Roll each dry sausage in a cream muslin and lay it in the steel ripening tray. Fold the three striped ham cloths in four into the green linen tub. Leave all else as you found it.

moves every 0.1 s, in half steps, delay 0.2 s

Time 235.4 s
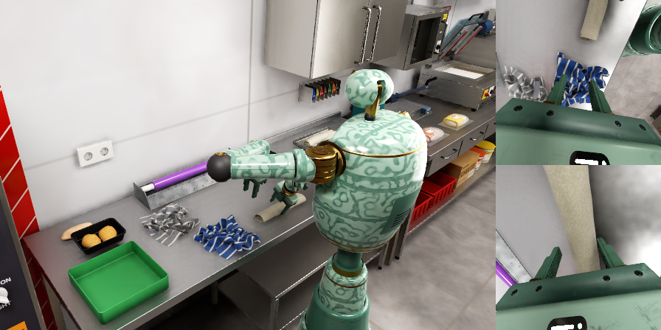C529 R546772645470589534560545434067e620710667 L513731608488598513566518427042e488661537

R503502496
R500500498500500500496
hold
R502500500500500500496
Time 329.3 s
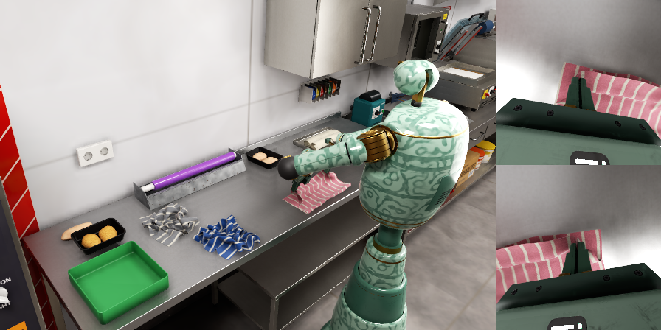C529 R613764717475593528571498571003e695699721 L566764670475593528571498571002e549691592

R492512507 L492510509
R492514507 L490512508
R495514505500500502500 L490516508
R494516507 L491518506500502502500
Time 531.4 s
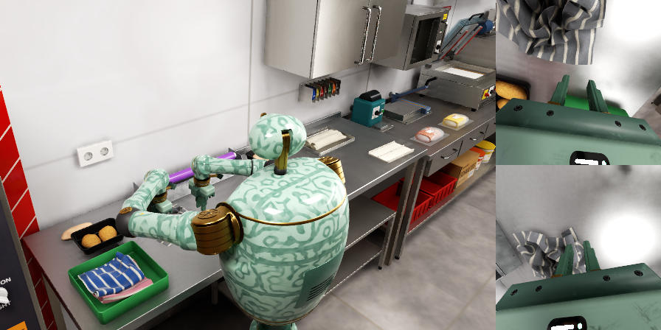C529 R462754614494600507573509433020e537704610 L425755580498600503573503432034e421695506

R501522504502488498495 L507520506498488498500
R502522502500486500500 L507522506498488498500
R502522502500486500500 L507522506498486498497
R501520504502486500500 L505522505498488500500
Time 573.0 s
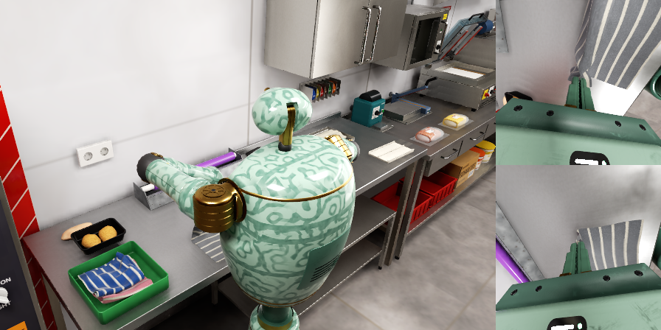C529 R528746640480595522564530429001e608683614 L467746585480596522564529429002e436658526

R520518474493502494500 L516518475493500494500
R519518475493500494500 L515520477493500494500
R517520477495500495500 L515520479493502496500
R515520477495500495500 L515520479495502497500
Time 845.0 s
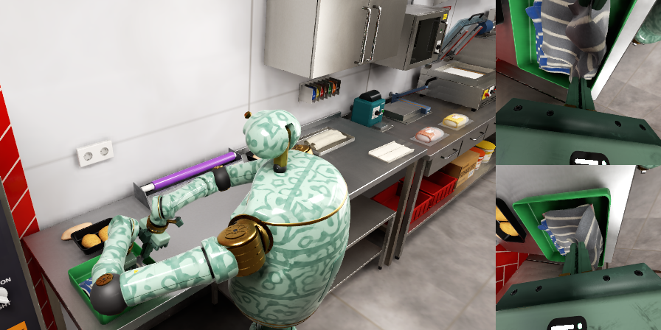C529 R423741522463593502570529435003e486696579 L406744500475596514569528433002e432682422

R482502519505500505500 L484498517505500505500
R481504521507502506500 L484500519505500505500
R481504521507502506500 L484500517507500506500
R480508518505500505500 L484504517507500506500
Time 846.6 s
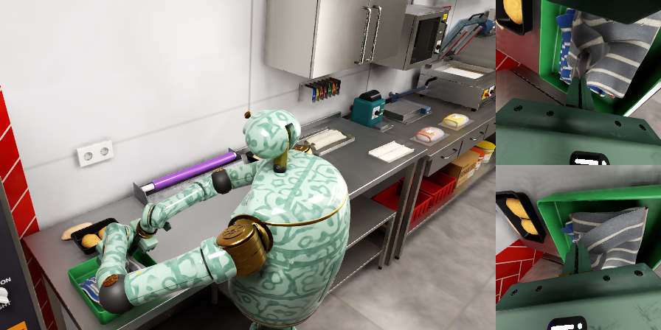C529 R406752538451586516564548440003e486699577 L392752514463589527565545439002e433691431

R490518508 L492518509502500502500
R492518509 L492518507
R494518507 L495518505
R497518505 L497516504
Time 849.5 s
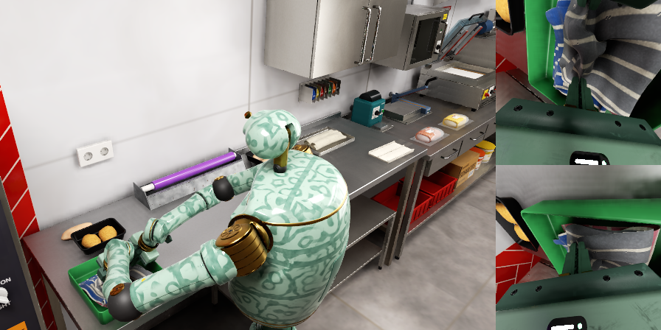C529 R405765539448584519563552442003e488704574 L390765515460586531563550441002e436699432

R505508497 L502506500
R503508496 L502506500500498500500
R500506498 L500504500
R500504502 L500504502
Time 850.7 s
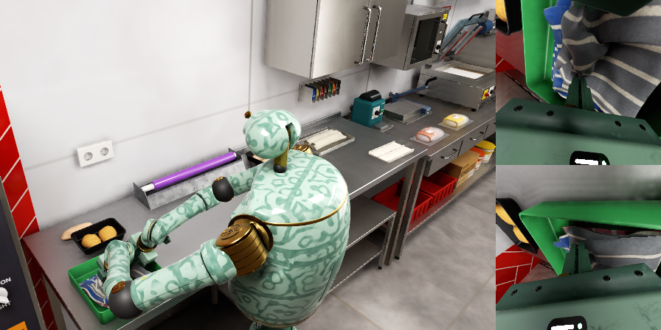C529 R404767541448584519563552442003e488704573 L389767517460586531563550441002e436700434

L500498500
hold
hold
hold
R500498502500500498510 L500498502500500500510
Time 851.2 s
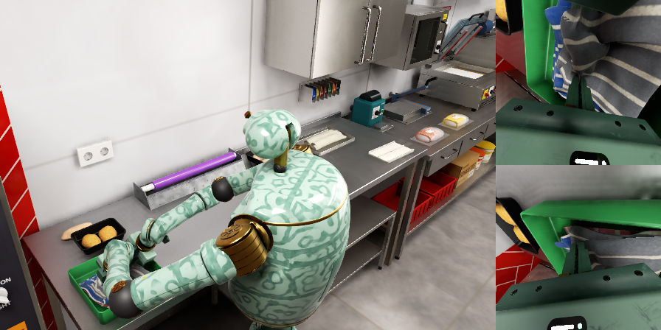C529 R403767541448584519563552442003e488704572 L389767517460586531563550441002e436700435

R499498504498498498508 L499498504498500500509
R497496504496498497500 L499496504496502497500
R499496506496500497507 L499496504496502497506
R497496504495500495500 L497494504498500498500
R497496504495500495508 L498494502498500498507
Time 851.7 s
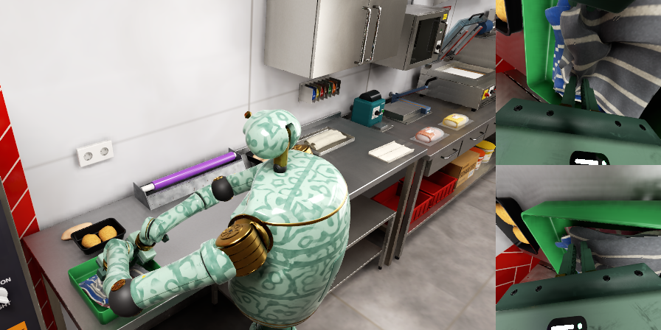C529 R402767542449585517564550442011e488704573 L388767517461587530563549440011e436699436

R495494503 L497494504496500497500
R496494507496500497507 L499494504495500497506
R496494507495500495500 L499494506495500497500
R496494507495500495504 L497494504496500497504
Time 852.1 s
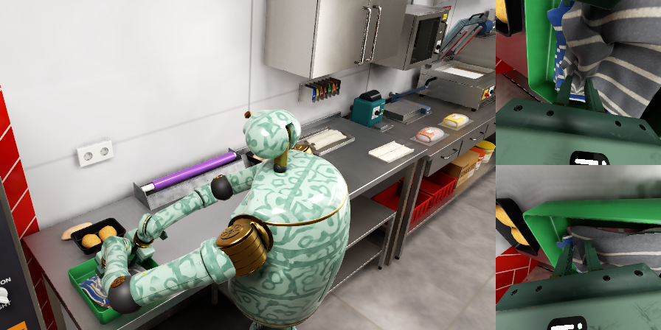C529 R401766543452586515566547441024e487703573 L388766518463588529564547439024e435698438

R498492502 L500494502496500497500
R498492502498500498500 L500492500498500498500
R500490500 L500490500498500498500
R500490500498500500503 L500490500498500498503
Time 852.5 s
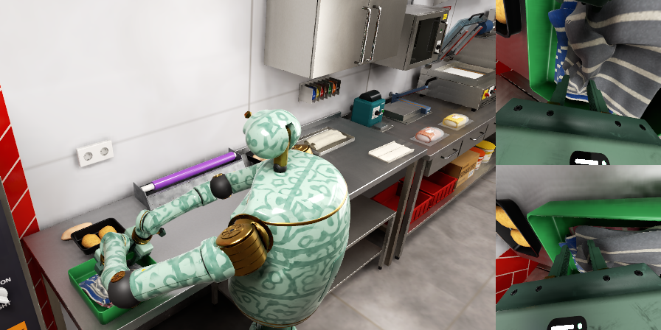C529 R401765544455588512567543439035e486701573 L387765519465590526565543438034e434697440

R502490500 L502490500
R502490500 L502490500
R500490500 L500490498
R500490498e495490503 L500490498
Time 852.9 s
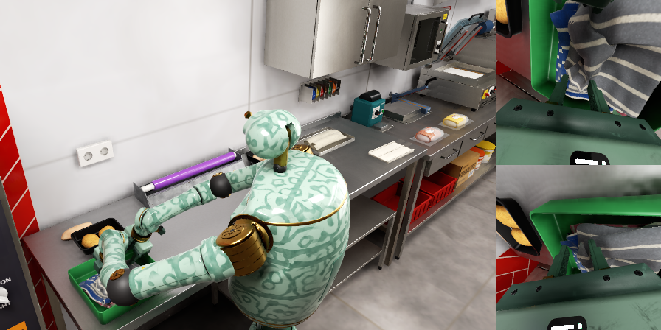C529 R400763544455589511567542439038e486701574 L387763519466591525566542437037e434695441

R500492498498500498500 L500490500
R502492500498500498503 L502492500498500500503
L502494500
hold
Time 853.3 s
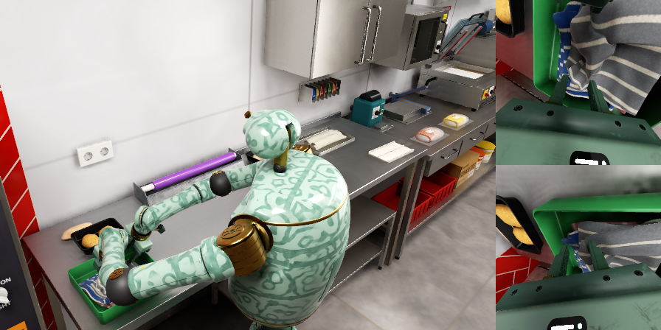C529 R400761544456589511567541439038e486699574 L387761519466591525566542437037e433694440

hold
hold
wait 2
R502486498498500500503 L502488498500500498503
R503474496496500497505 L502476498498500498505
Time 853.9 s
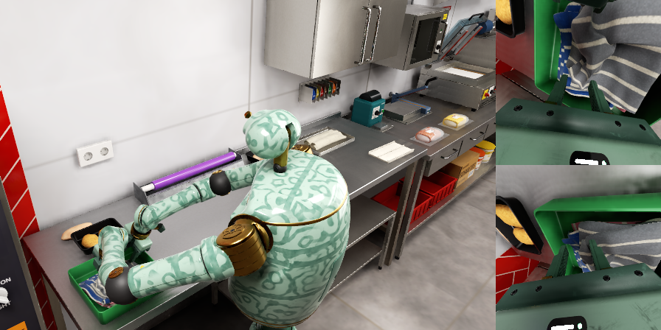C529 R400761544456589511568541439041e486699575 L387761519466591524566541437040e433694440

R505466497496500497500 L502466498497500495500
R507464497496502497504 L504464499495500495504
R509460498495502497500 L505458497495500495500
R511458494495500495505 L505458497495500495506
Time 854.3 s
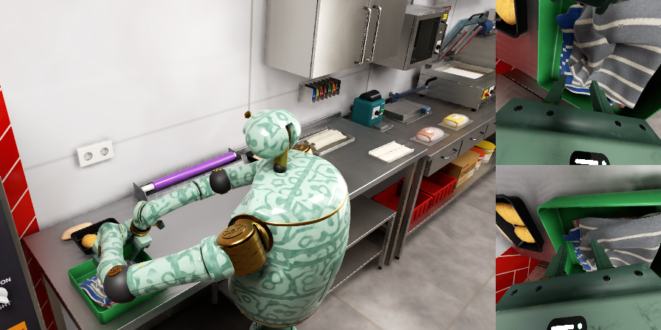C529 R401757544457590509568539438046e485697576 L387757519468592523566539436045e432692440

R514456493495500495500 L505456497495500495500
R516458493495500495506 L505458497493500494506
R516458493495500495500 L507458497493500494500
R518460493495500495505 L507458497493500494505
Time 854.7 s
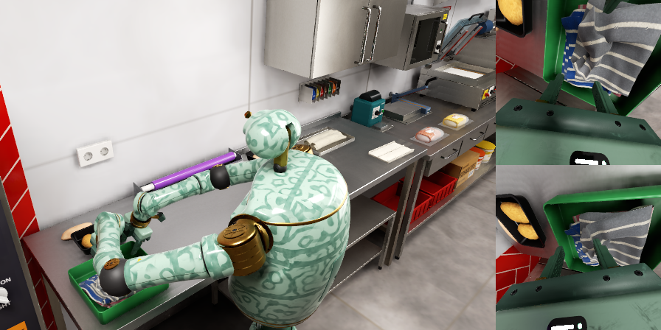C529 R403748543460591506569535436055e485695579 L388748518471594520568535435055e430686440

R520464492495500495500 L507462497495500495500
R520466492495500495504 L507466497495500495504
R518470492495500495500 L507470497495500495500
R516474493 L505474497495500495500
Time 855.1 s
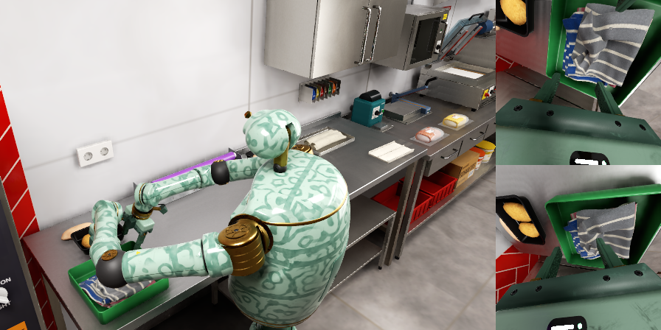C529 R407740541463593503570530435066e485692582 L389740517475595515569529434066e429680441

R511484496 L503484496
hold
hold
hold
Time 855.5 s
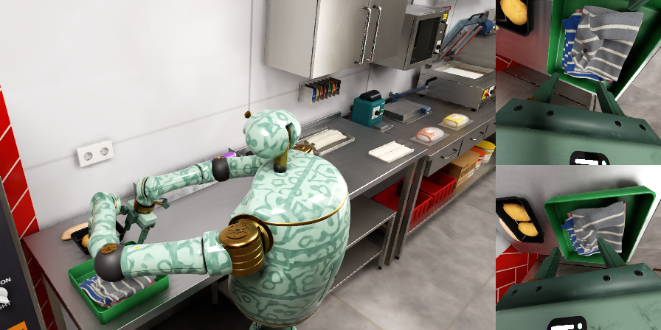C529 R410735540465594500570527434070e485689584 L390735517478597512570525433070e428677442

R500508490496500499488 L505492495500500500504
R500516480494500501473 L509486488500500500511
R501522474494498501500 L510480482
R502524472494498501481 L512480480500500500507
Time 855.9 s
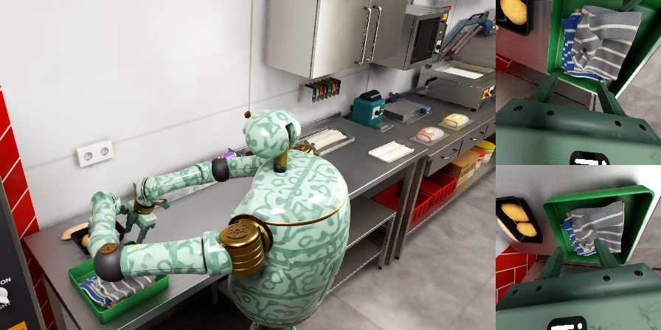C529 R409736539465594499570525434044e485690584 L390734516478597512570525433082e428676442

R500526471491498502500 L512480482
R498530469491498502492 L512480484500500500506
R496532471491498502500 L509480486
R494534470494500501494 L509480488498498500506
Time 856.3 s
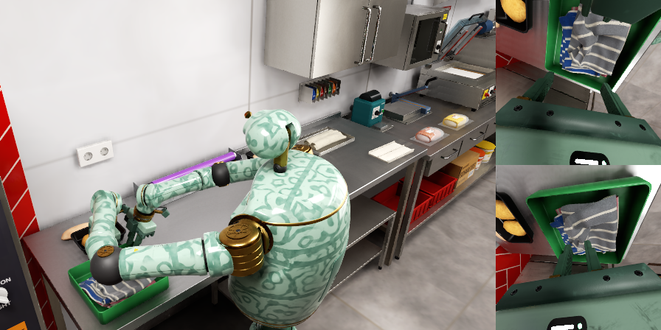C529 R409741533464593494571523433016e485693581 L392730512477597512570525433095e428674437

R494536470494500501500 L509480488
R492536470494500501500 L509482488500500500506
R492536472494498501500 L506484489
R491536474494498501491 L506486491500500500504
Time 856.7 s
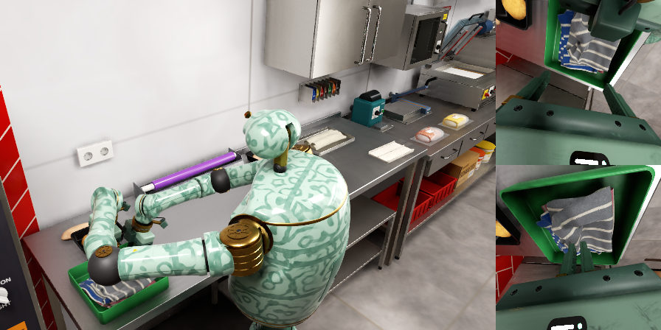C529 R408749527464593489571520433009e485697577 L394726510477597512570525433107e428672434

R492536480494500501500 L503490495
R493536484496500501500 L503494496
R494534489
R498534491 L502498500
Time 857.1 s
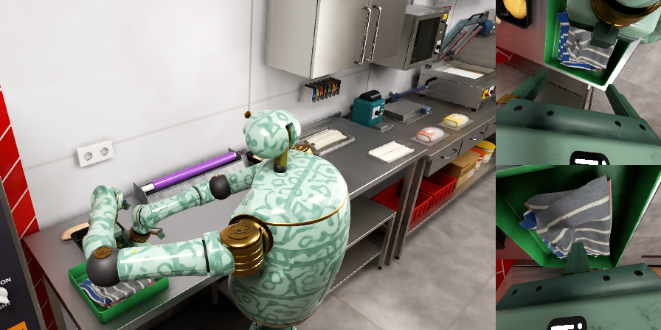C529 R406757522464592485572517432000e485701571 L395724508477597512570525433110e428671432

R497530493
R497526495
R501516496
hold
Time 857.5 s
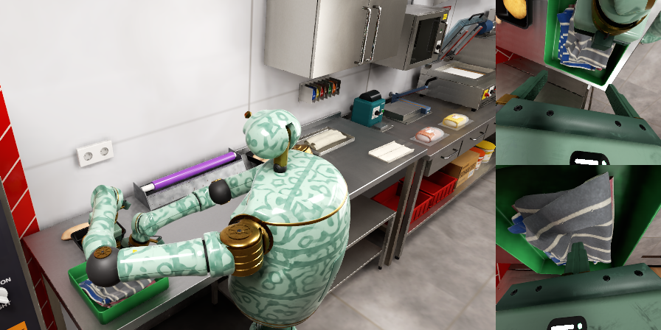C529 R405764520464592484572517433000e486703566 L395724508477597512570525433110e428670432

hold
hold
R497500504
R492500507
R492498509
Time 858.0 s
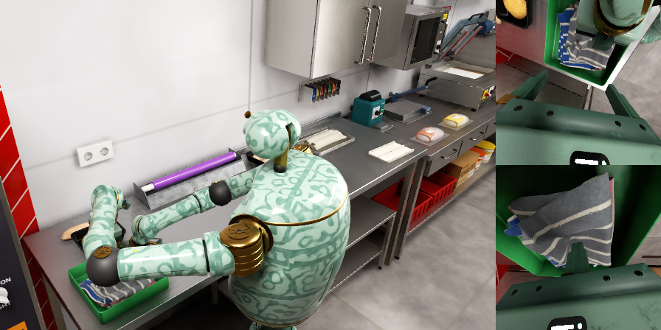C529 R405765520464592484572517433000e486704565 L395724508477597512570525433110e428670432

R492498511
R491500512
R492500511
R492500511
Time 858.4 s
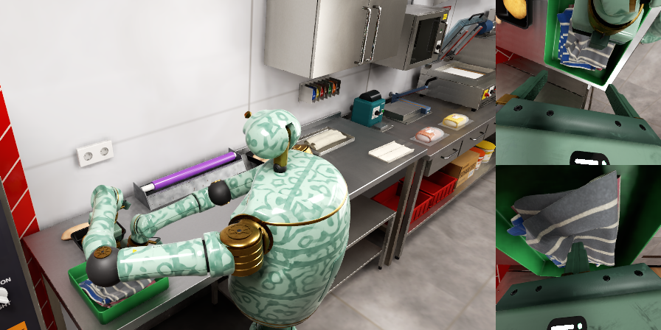C529 R403765522464592484572517433000e485703565 L395724508477597512570525433110e428670432

R491500512
R491500512
R491500512
R491500512502500502500
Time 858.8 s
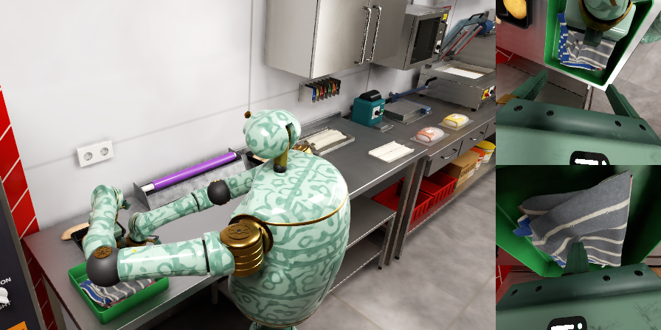C529 R401766524464592484572517433000e485702564 L395724508477597512570525433110e428670432

R491500512
R491500512
R492500511
R492500511
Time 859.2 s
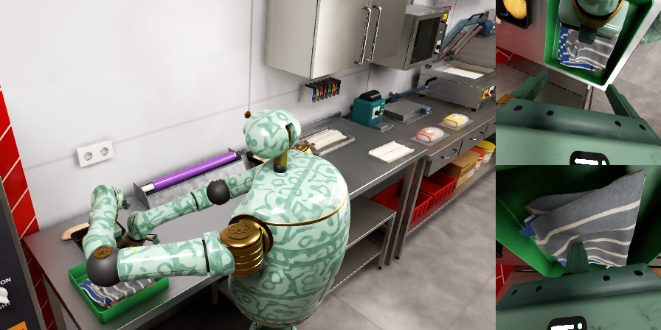C529 R399766527463592485572518433000e484702564 L395724508477597512570525433110e428670432

R494500509502500500500
hold
hold
hold
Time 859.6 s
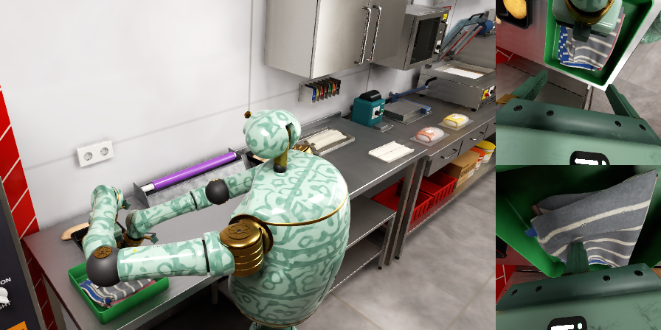C529 R397766529463592485572518433000e484701562 L395724508477597512570525433110e428670432

R507500495
R512502490498500498500
R515502489499502496500
R515500487499502494500
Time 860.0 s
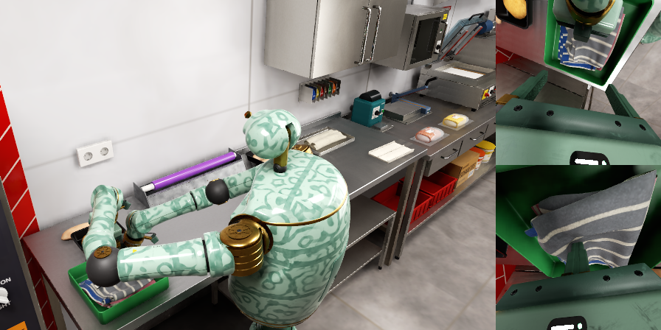C529 R398766529463592486572519433000e484701563 L395724508477597512570525433110e428670432

R517500485499500494500
R519500486497500493500
R521500488497500493500
R521500488499500494500
